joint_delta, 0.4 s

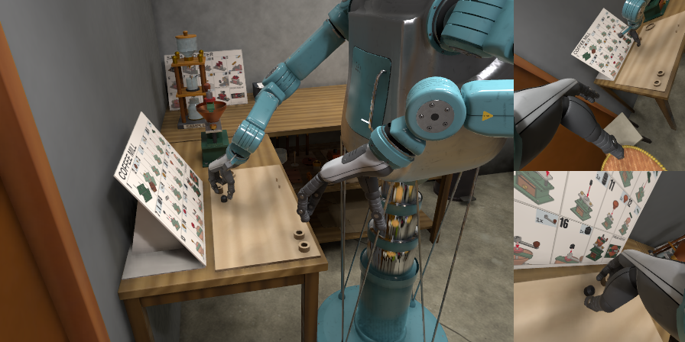R joints 51 15 -81 77 16 -94 116, 484 -134 38, 0 0 -100, 64 -77 0, 24, tips 15 20 125, 15 74 125, 6 43 75. L joints 117 111 -126 138 74 -49 0, 309 350 241, 0 0 -100, -86 50 0, 96, tips 15 12 123, 21 -106 124, 4 -106 125. Torso joints 391. Base. Camera 509 822 588, -12 -88 -46, -99 16 -5

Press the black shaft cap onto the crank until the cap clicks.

R491489497469491523502490t500507500i500495500m500500500
